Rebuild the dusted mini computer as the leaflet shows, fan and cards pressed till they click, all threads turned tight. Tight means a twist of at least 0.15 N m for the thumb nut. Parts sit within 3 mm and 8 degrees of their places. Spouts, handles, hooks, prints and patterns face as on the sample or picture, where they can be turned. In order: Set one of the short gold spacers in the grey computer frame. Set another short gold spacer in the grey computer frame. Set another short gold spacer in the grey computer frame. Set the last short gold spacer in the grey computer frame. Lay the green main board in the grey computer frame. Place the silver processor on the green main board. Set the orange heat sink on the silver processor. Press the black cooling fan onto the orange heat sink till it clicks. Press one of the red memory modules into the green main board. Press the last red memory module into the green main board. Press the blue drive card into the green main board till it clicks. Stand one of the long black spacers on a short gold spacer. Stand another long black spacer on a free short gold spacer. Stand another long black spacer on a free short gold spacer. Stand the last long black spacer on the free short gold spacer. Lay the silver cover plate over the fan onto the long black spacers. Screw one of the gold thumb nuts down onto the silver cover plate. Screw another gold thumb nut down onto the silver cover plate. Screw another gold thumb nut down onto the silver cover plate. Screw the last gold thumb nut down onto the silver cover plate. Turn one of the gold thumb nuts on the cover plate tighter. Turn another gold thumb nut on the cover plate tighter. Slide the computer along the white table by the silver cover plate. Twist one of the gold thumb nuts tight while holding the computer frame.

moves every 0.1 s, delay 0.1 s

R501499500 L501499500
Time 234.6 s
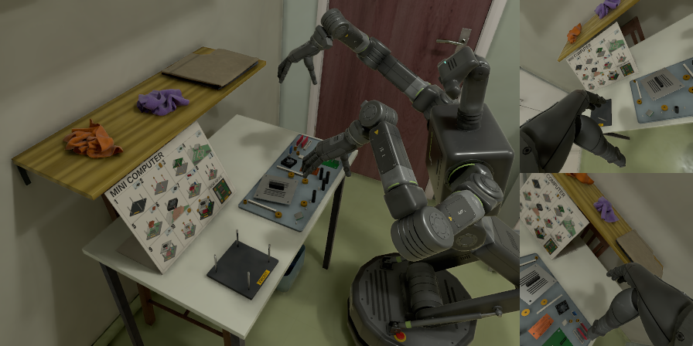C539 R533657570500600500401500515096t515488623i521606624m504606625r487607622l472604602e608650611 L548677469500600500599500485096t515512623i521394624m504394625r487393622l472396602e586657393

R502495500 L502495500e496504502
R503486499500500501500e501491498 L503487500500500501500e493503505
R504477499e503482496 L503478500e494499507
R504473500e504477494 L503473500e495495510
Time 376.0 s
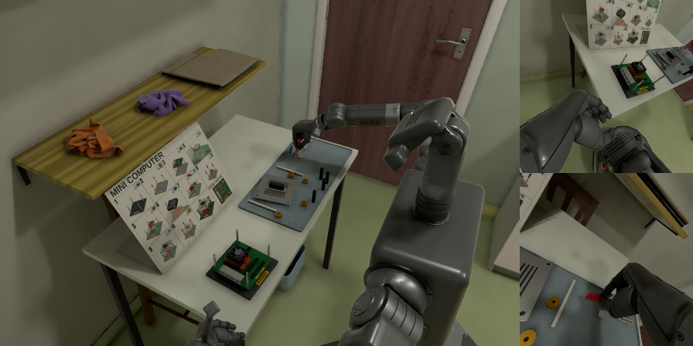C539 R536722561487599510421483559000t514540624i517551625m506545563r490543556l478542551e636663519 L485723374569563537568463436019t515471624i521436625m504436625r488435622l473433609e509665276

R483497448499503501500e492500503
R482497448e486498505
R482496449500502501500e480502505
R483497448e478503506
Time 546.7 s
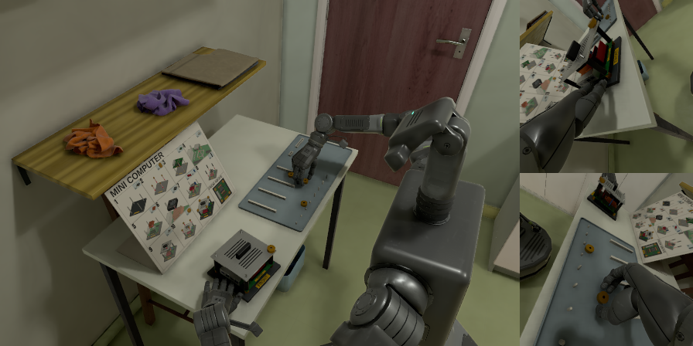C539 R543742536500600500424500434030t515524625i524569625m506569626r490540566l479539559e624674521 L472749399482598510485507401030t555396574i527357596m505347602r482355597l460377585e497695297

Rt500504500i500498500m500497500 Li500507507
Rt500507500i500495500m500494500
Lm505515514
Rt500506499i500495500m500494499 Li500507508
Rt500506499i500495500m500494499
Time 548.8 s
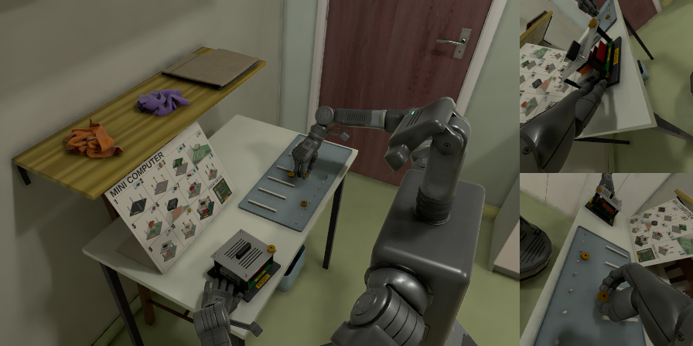C539 R542732534500600500426500432015t515533624i524564625m506562626r490541557l478541552e625671521 L472749399482598510485507401030t555396574i527356597m505347602r482355597l460377585e497695297

R485483469500489499500
R481485460500485499500r499502499
R478486455500483500500e480500503
R477487452500482500500e476500503
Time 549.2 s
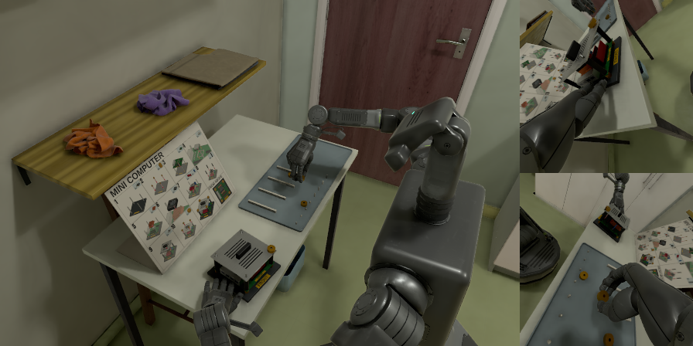C539 R536726521501600500439501420015t515533624i524564625m506562626r490543556l478542551e622671522 L472749399482598509485507401030t555396574i527356597m505347602r482355597l460377585e497695297

R478488452500482499500
R478490451499482499500
R477491451499482499500
R478492452500482500500 Li500508508
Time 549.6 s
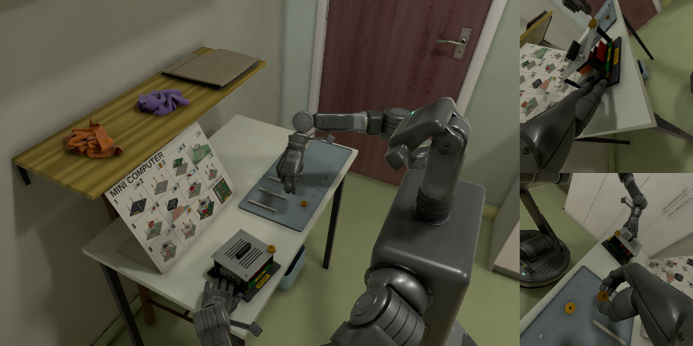C539 R527721500501600500463501407015t515533624i524564625m506562626r490543556l478542551e610673523 L472749399482598510485507401030t555396574i527356596m505347602r482355597l460377585e497695297

R478491452500482500500e459502496
R477491451500482500500e455501493
R477492451499482499500e454501490
R478492452499482499500 Lm503515514
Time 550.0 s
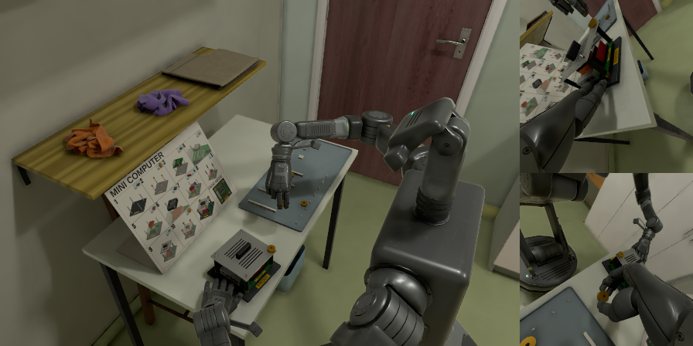C539 R517717476502600501493501400015t515533624i524564625m506562626r490543556l478542551e587674520 L472749399482598510485507401030t555396574i527357597m505347602r482355597l460377585e497695297

R478492453500482500500
R478492451500482500500
R478492451500482500500
R479493453500482500500e453495471
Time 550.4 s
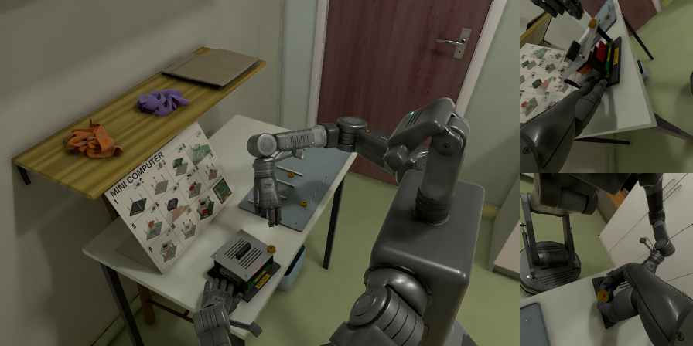C539 R509715458502600501516501401015t515533624i524564625m506562626r490543556l478542551e571675513 L472749399482598510485507401030t555396574i527357597m504347602r482355597l460377585e497695297

R479493453500482500500
R479494455500483500500
R479495454500483500500
R480497456500483500500
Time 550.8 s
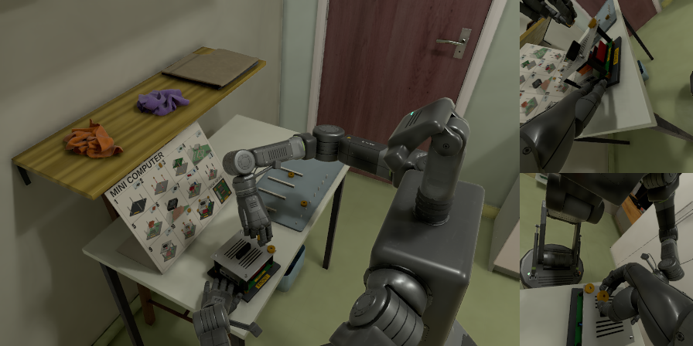C539 R499712438502600502542501409015t515533624i524564625m506562626r490543556l478542551e551673499 L472749399482598510485507401030t555396574i527356596m504347602r482355597l460377585e497695297

R481499457500483500500e466493454
R483502461500485500500e473493456
R486505467499488500500e478492461
R491511480499492500500e487492475 Li501508509
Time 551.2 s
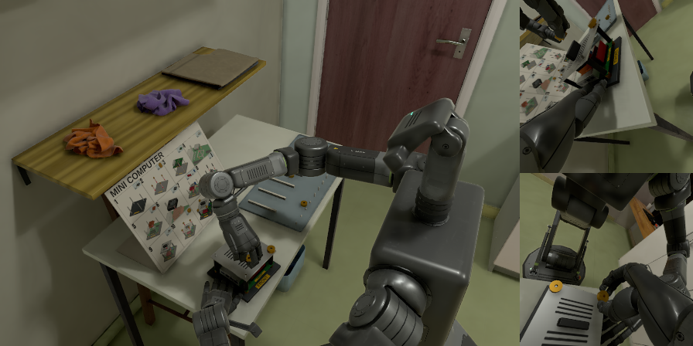C539 R491713418502600502564500423015t515533624i524563625m506562626r490543556l478542551e535670475 L472749399482598510485507401030t555396574i527356596m504346602r482355597l460377585e497695297

R495514491500496501500e494494487
R498512498500499501500e497496495
R500508500e498497498 Li501507508
R500504501 Li501508509
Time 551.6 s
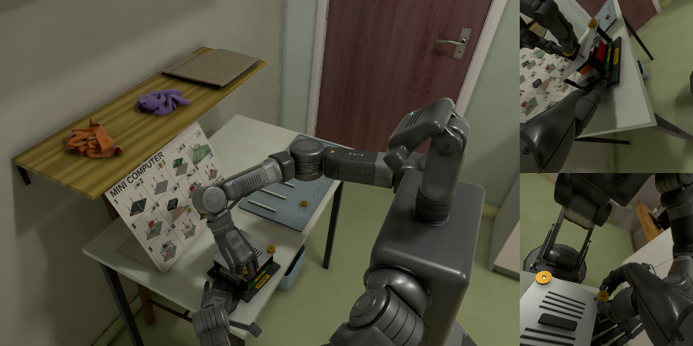C539 R490718415501600503567501425015t515533624i524563625m506562626r490543556l478542551e533668472 L472749398482598510485507401030t555396574i527356597m504346602r482355597l460377585e497695297

Li501509509
Li500511511
hold
Li501509508
Li501509508
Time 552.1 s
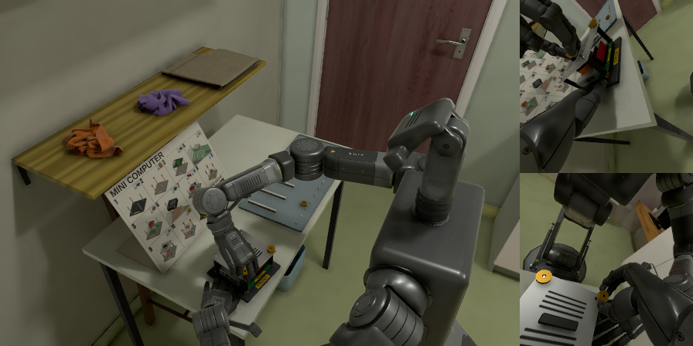C539 R490718415501600502566501425015t515533624i524563625m506562626r490543556l478542551e533668472 L472749399482598510485507401030t555396574i526357597m504347602r482355597l460377585e497695297

R501500501 Li501508507
R502500502
Li501508508m503514513
hold
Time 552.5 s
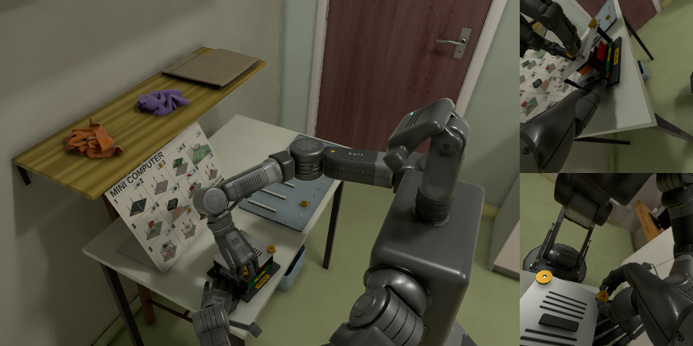C539 R490718416501600502566501425015t515533624i524563625m506562626r489543556l478542551e533668473 L472749399482598510485507401029t555396574i527357597m504347602r482355597l460377585e497695297

hold
R500502501499500500500 Li501509509
R500504502t501511497i498492498m500493497
R500505502499500501500
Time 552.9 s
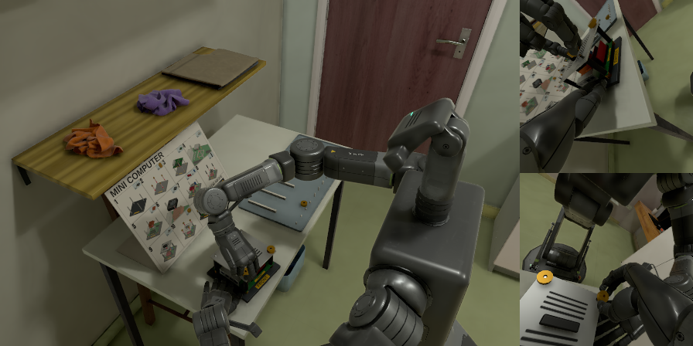C539 R490719416501600502566500425015t515532624i524563625m506562626r490543556l478542551e533669473 L472749399482598510485507401030t555396574i527357597m504347602r482355597l460377585e497695297

R500505501
R500505501 Li501509510
R500504501
R500503501 Li501509509m504514513
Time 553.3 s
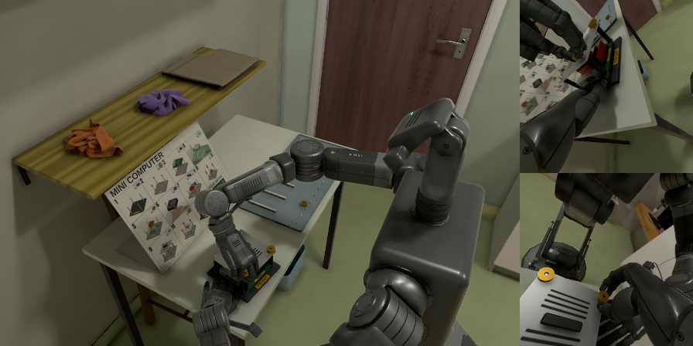C539 R490721416500600501566501425016t515532624i524563625m506562625r490543556l478542551e534670473 L472749399482598510485507401030t555396574i527357597m504347602r482355597l460377585e497695297

Li501508508
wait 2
R501500501t501506499i499497499m500497499
R502500500499500500500t499500500i500499500m500499500
Rt500499500i500501500m500501500
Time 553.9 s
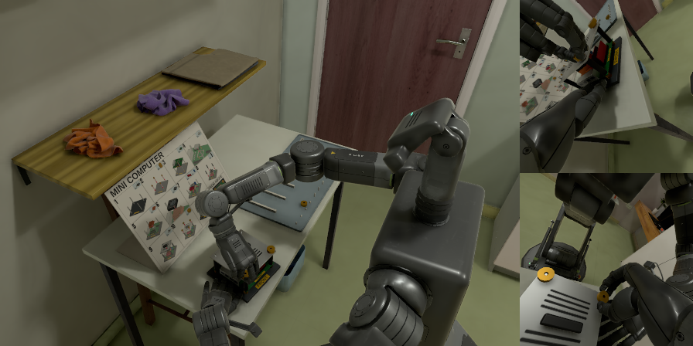C539 R490722416500600501566501425016t515531625i524563625m506562625r490543556l478542551e534670473 L472749399482598510485507401030t555396574i527357597m504347602r482355597l460377585e497695297

R501499500t500499500i500502500m500502500 Li502508509
R503498498t501499500i500503500m500503500
R505497496t500498499i500504500m500503500 Li502508508m503514512
R509497499t501497499i500504500m500505500r500498504l501498502 Li501511511
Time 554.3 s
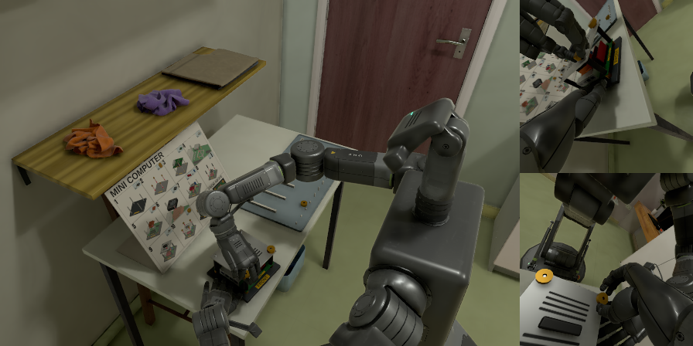C539 R491721415500600500566500425026t514525625i524566625m506565625r490543556l478542551e534671474 L472749398482598510485507401030t555396574i527356597m505347602r482355597l460377585e497695297

R512498502r500499503l501498503 Li501511510
R514499500r500498507l501498506 Li501509508
R513500496t502504499r500500504
R509500491t501506499r500500504e501498502 Li501508507m503513512
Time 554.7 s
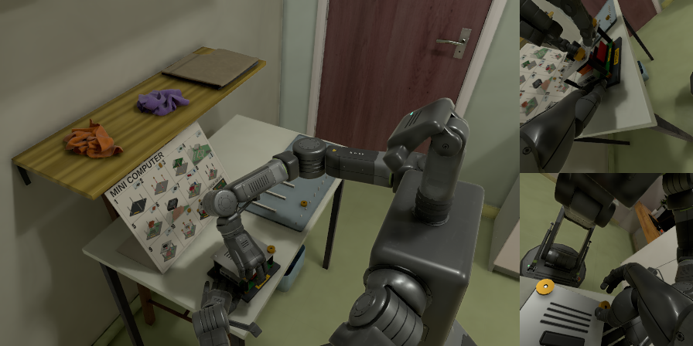C539 R496721415500600500566500425034t516520625i524569625m506568625r490541562l479539557e536671478 L472749399482598510485507401029t555396574i527357597m505348602r482355597l460377585e497695297

R505500488t500507499r500500502l500500502 Li501508508m503513513
R500499486t498508499r500500502l500500502
R495499487t495507499 Lm502513513
R490500489t492506499r500499501 Li500509509
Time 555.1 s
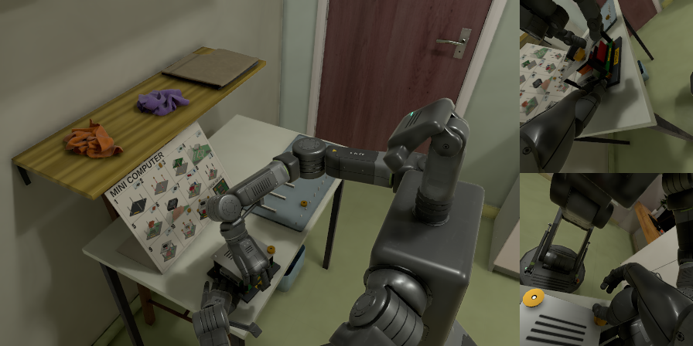C539 R498721410501600501566500425028t522525624i524569625m506569625r490541564l478539559e535671477 L472749398482598510485507401029t555396574i527357597m505347602r482355597l460377585e497695297

R487500494t491502499r500499501
R486500501t496499500
R488499507t499496501 Li501509509
R491499510t502496501r500500501
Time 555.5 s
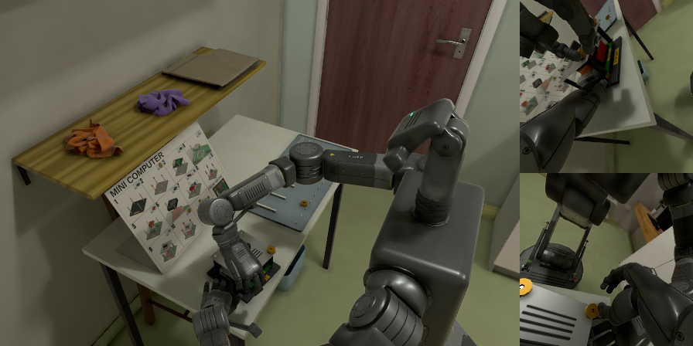C539 R492721408501600500567500425024t513530623i524569625m506569625r490541565l478539559e533671471 L472749398482598510485507401030t555396574i526357597m504347602r482355597l460377585e497695297

R494500513t503494502
R499500515t504493502
R504501516t505492502 Li502509509
R510501513 Lm503514513
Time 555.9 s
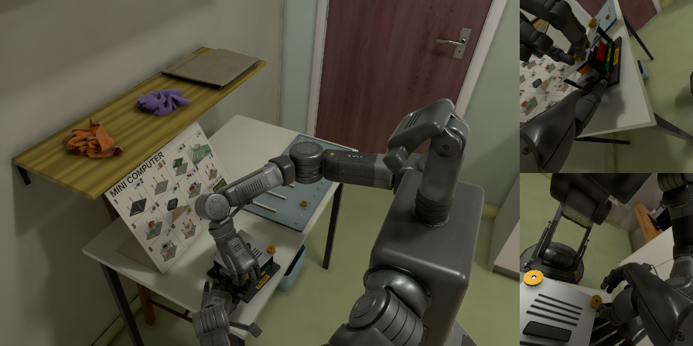C539 R491721412500600500567500425029t511525624i524569625m506569625r490540566l478539559e533671472 L472749398482598510485507401030t555396574i526357596m504346602r482355597l460377585e497695297

R513501507t506498500
R514500501t504501500e505498511 Lm503514513
R513500496t502503499
R509499491t500504499
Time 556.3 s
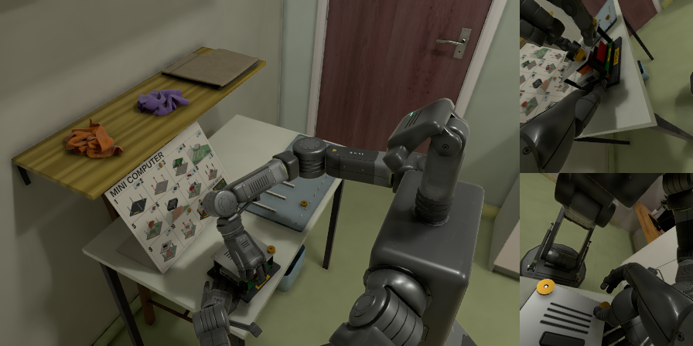C539 R497721414500600500567500425033t518521625i524569625m506569625r490540566l478539559e536671478 L472749399482598510485507401029t555396574i527357597m504347602r482355597l460377585e497695297

R505500489t498504499 Li502509509
R500500488t496504500
R495500489t495503500
R490500491t493502500 Li502508509
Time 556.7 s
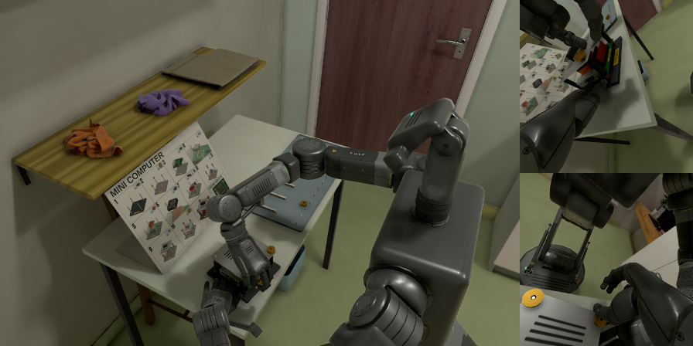C539 R497721409501600501566500425027t520527624i524569625m506569625r490540566l478539559e535671475 L472749399482598510485507401029t555396574i526357597m504347602r482355597l460377585e497695297

R487500494t493499500 Lm504513512
R486500501t494497500
R487500507t496495500 Li502507508
R490500511t497493501
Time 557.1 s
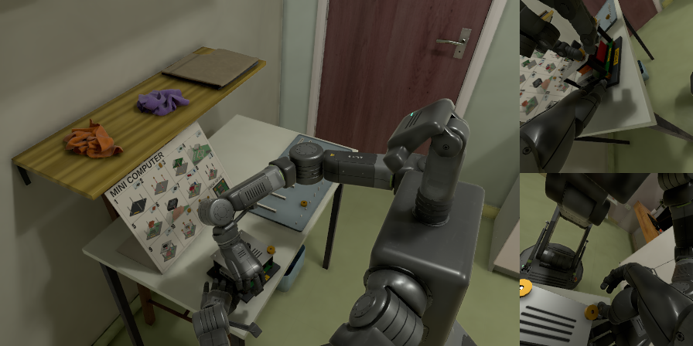C539 R493721408501600500566500425023t513530623i524569625m506569625r490540566l478539559e533671471 L472749398482598510485507401030t555396574i526356597m504347602r482355597l460377585e497695297

R494500514t500493501 Li502509509
R499500515t502493501 Li502508509
R504500513t504495501
R505500508t505498501e503497508 Li502509509
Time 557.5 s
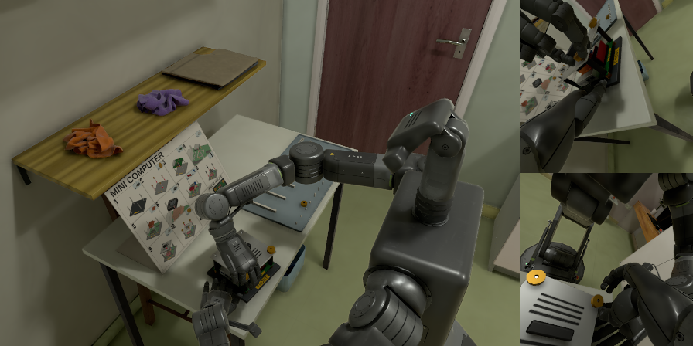C539 R491721414500600500567500425032t512522624i524569625m506569625r490540566l478539559e534671473 L472749398483598510485507401030t555396574i527356597m505347602r482355597l460377585e497695297

Rt504500501 Li502508508
Rt503502500 Li502509508m503513513
Rt502503500 Li502507507
R501499501t502504499 Li502509508
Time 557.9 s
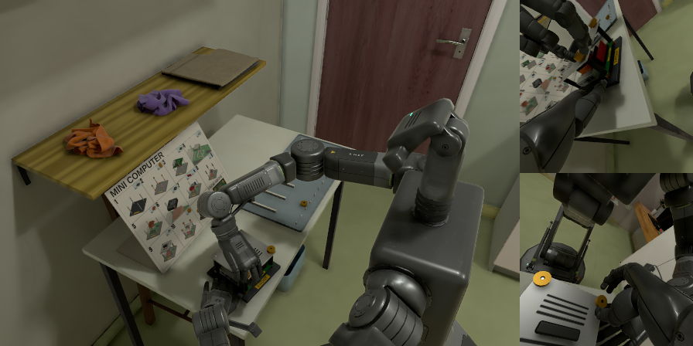C539 R492721414500600500566500425033t515521625i524569625m506569625r490540566l478539559e534670474 L472749398482598510485507401030t555396574i527356596m505346601r482355597l460377585e497695297

R505499503t502505499
R510499503
R513499500t501506499 Li501510509
R513500496 Li501509509
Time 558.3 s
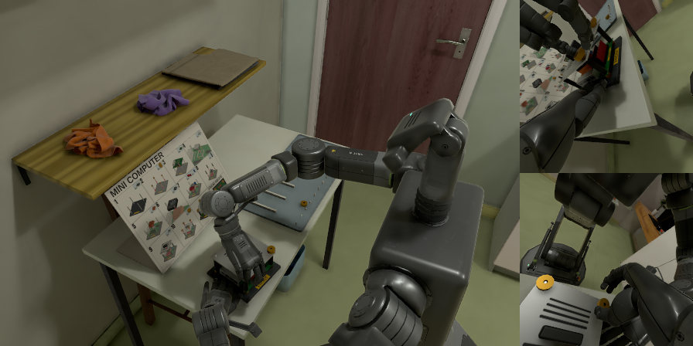C539 R495721415500600500566500425032t516521625i524569625m506569625r490540566l478539559e536671477 L472749399482598510485507401030t555396574i527357596m505346602r482355597l460377585e497695297

R510500491t500507499 Li501508508m503514513
R506500488t499507499
R500499486t497506499 Li501508509
R495499487
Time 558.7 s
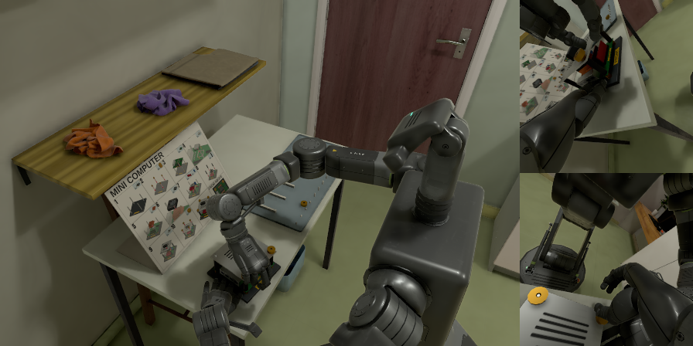C539 R498721411500600501566500425027t519527624i524569625m506569625r490540566l478539559e536671478 L472749398482598510485507401030t555396574i527357596m505347602r482355597l460377585e497695297

R490500490t494502500
R488500496t497499500
R488500501t499496501 Li501509509
R488500506t500494501 Lm502514513
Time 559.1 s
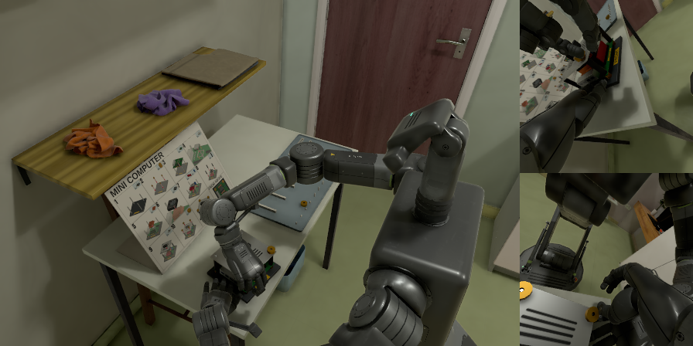C539 R493721408501600500567500425024t514530623i524569625m506569625r490540566l478539559e533671471 L472749398482598510485507401030t555396574i527356597m505346602r482355597l460377585e497695297

R490500510t501494501
R494500514t501492501e501496503 Li502509509
R500500516t502492501e503496509 Lm503514513
R505500516t504493501
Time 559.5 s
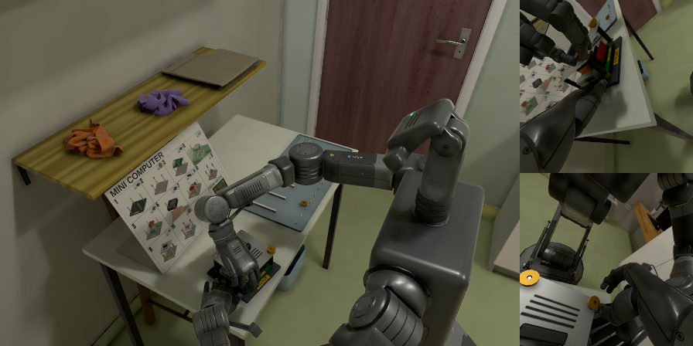C539 R491721412500600500567500425029t511524624i524569625m506569625r490540566l478539559e533670472 L472749398482598510485507401030t555396574i527356597m504347602r482355597l460377585e497695297

R510500512t505496501
R512500507t506500501
R513500501
R512500496t502504500
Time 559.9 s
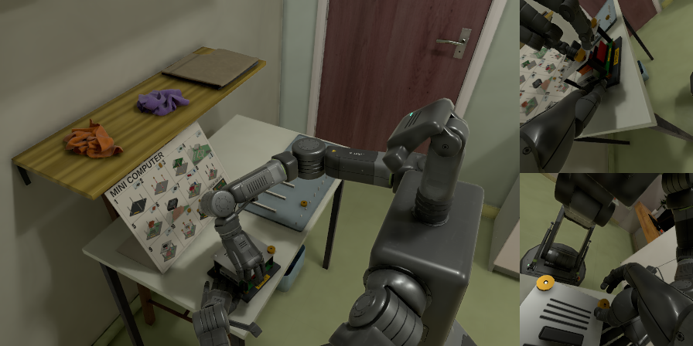C539 R495721415500600500566500425033t517520625i524569625m506569625r490540566l478539559e536671477 L472749399482598510485507401029t555396574i527357597m504347602r482355597l460377585e497695297

R509500491t499504499
R505500489t498505499
R500500487t496505499
R495499488t495504499 Lm503513513
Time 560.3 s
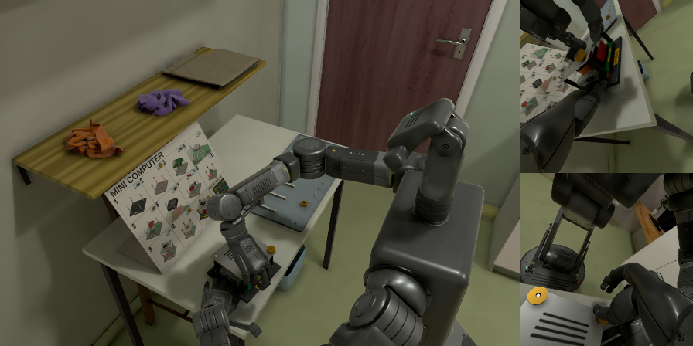C539 R498721411501600501566500425029t521524625i524569625m506569625r490540566l478539559e535672477 L472749399482598510485507401029t555396574i527357597m504347602r482355597l460377585e497695297

R490499490t493502499
R487500495t492500500
R486500501t494497501
R487500507e497495493 Lm503513512
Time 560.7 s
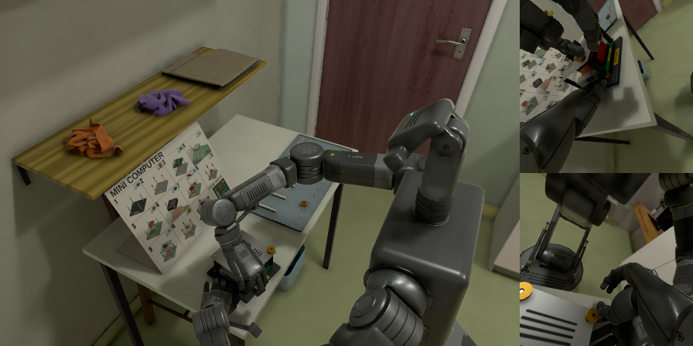C539 R494721407501600500566500425023t515531623i524569625m506569625r490540566l478539559e533672472 L472749398482598510485507401030t555396574i527357597m504346602r482355597l460377585e497695297

R490500511t497493501 Lm503512512
R494500514t500493501 Lm503513512
R497500518t502492501
R499500519t504493501
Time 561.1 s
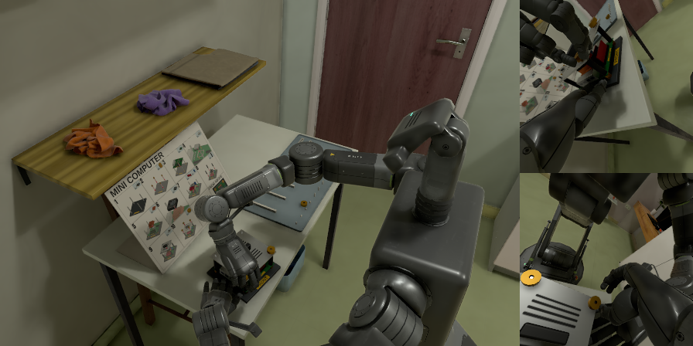C539 R490721413500600500567500425029t510525624i524569625m506569625r490540566l478539559e533670472 L472749398482598510485507401030t555396574i527356597m504346602r482355597l460377585e497695297

R500500513t505496501
Rt503501500
Rt502503500
hold
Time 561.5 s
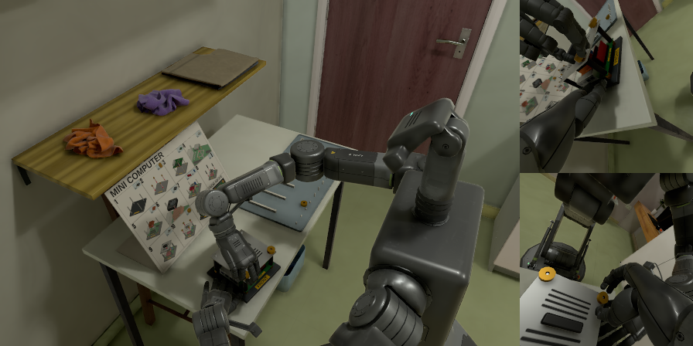C539 R490721416500600500566500425032t515522625i524569625m506569625r490540566l478539559e534670474 L472749398482598510485507401030t555396574i527357597m504347602r482355597l460377585e497695297

R501499501500501500500t500504500i500497500m500497500
R501501500500502500500t500506500i500495500m500495500
R500502500500503500500t500506500i500495500m500495500
R500502500500501500500t500506500i500495500m500495500
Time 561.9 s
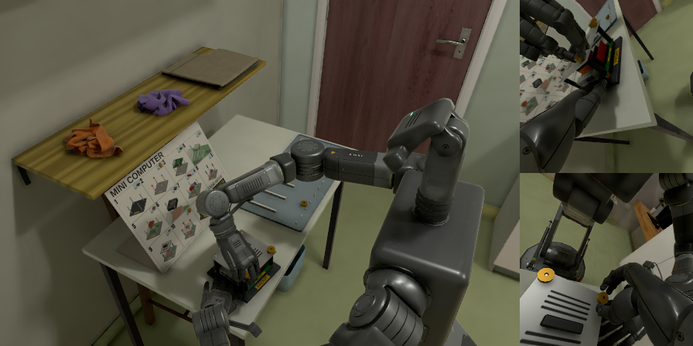C539 R490722416500600500564500424021t515528625i524564625m506564625r490540566l478539559e534671474 L472749398482598510485507401030t555396574i527357597m504347602r482355597l460377585e497695297

R500501500499498500500t500500499i500495500m500495500
Ri500495500m500498500
R500500500500500500500t500508498i500498499m500498499
Rt501519495i499495497m500495497r500500497l501500498
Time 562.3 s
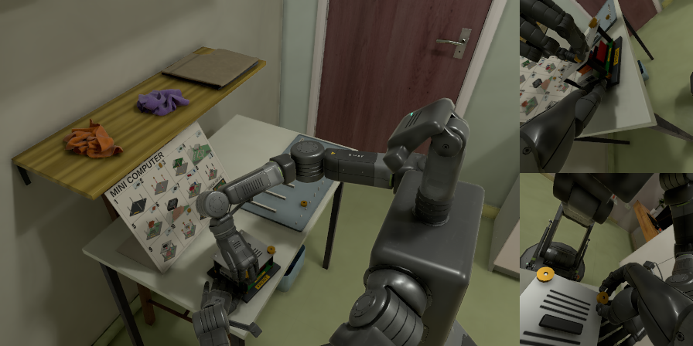C539 R490722415500600500566500425019t516527624i524561626m506561626r490540566l478539559e534671474 L472749398482598510485507401030t555396574i527357597m504347602r482355597l460377585e497695297

R500500501500503500500t502528491i498491496m499491495
R500500501500512500500t502528490i498488496m499489495r500500497l501500497
R500499500500522500500t502526490r500500497 Li502509509
R500499500500534501500l501500497e516499531
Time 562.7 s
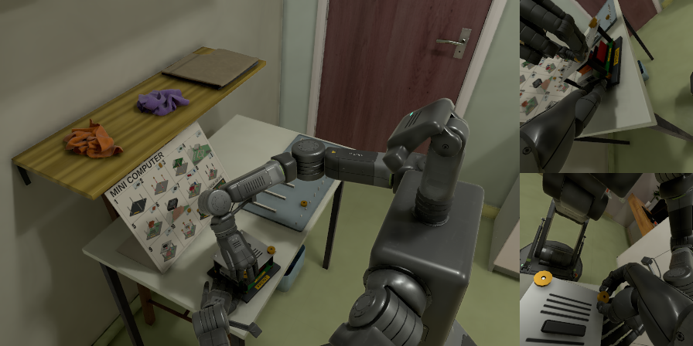C539 R490722416500600501556500417015t516531624i524561625m506561625r490540563l479539557e535671476 L472749398482598510485507401030t555396574i527357597m504347602r482355597l460377585e497695297

R500500500500543501500r500500497
R500500500499547500500l500500498e523493536
R500499500499548500500r500501497l500500498 Li503509509
R500499500499544500500e516478523
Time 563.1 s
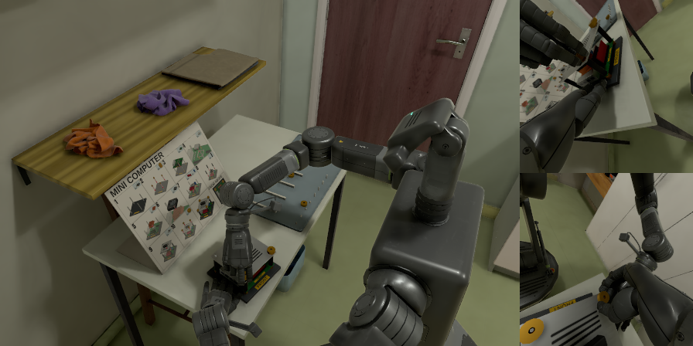C539 R490722415500600501487501401015t515531624i524560625m506562625r490540559l479539554e545668493 L472749398482598510485507401029t555396574i527357597m504347602r482355597l460377585e497695297

R500500500499539500500t503525491m500488495r500501497l500501498
R500500500499536500500e505470506
R500499500499535500500e503480503
R500500500500534500500r500501499l500501499e502505502
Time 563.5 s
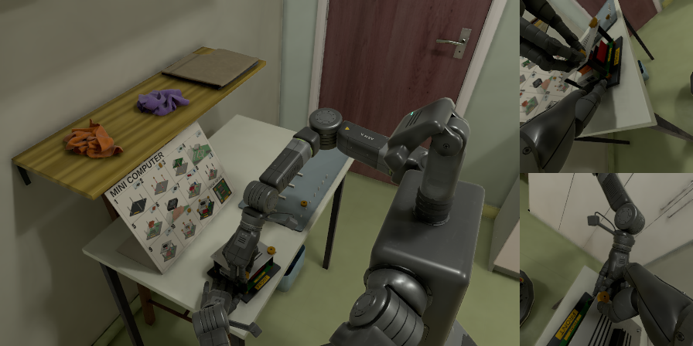C539 R490722415500600500442500418015t514531624i524560625m506562625r490541557l478540552e548659497 L472749398482598510485507401029t555396574i527357597m504347602r482355597l460377585e497695297

R500500501500537500500e500527500
R499500501500542500500
R499500501500542500500
R499499501500537500500
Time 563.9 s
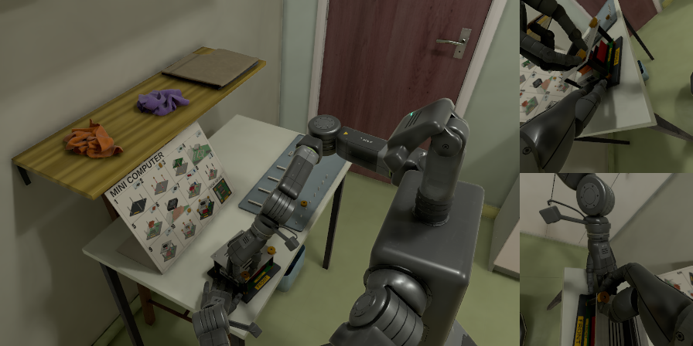C539 R490722415500600500408500461015t513531624i524560625m506562625r490542556l478541551e548665497 L472749398482598510485507401029t555396574i527357597m505347602r482355597l460377585e497695297

R499499502500527500500t506525490m499487494r499501499l500501500
R499500502500514500500
hold
R499499502
